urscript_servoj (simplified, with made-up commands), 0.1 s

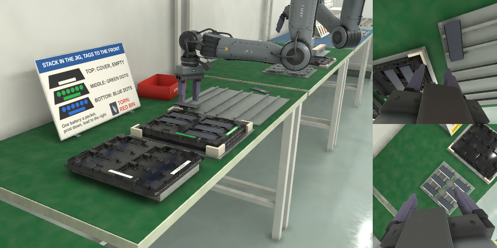R joints -2 0 28 124 2 -94 -2, 427 -459 228, 41 -23 -88, -46 -89 2, 94. L joints -7 1 22 105 -3 -98 -36, 366 402 60, -1 6 -100, -29 -96 -5, 50. Torso joints 550. Base. Camera -517 1457 481, 60 -71 -36, -76 -65 1
right: servoj([-0.0366, 0.0034, 0.4818, 2.1641, 0.0283, -1.6392, -0.0267])
right: rq_move(0)
left: servoj([-0.1136, 0.0093, 0.3827, 1.8245, -0.0487, -1.7108, -0.6221])
left: rq_move(118)
set_torso([0.550])
set_base([0.000, 0.000, 0.0000])

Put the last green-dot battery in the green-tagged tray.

right: servoj([-0.0358, 0.0028, 0.4828, 2.1639, 0.0283, -1.6395, -0.0280])
left: servoj([-0.0798, 0.0168, 0.3240, 1.7918, 0.0235, -1.7172, -0.4817])
